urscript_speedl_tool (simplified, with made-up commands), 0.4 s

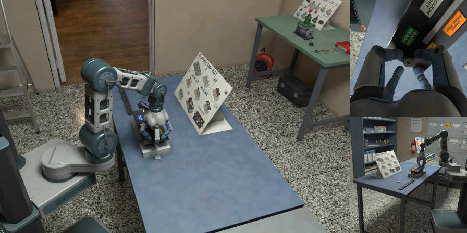R -56 939 1092, 0 100 0, 99 0 13, 41, tips 0 -30 157, 31 0 157, 0 30 157, -31 0 157. Base. Camera 1045, 2 60 80, 100 -3 0

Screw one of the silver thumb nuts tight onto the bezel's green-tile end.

speedl(in_tool([0.000, 0.001, -0.001, 0.00, 0.00, -2.08]), a=5)
rq_move(188)
set_thumb([0.000, 0.000, 0.000])
set_index([0.000, 0.000, 0.000])
set_middle([0.000, 0.000, 0.000])
set_ring([0.000, 0.000, 0.000])
set_base([0.000, 0.000, 0.000])
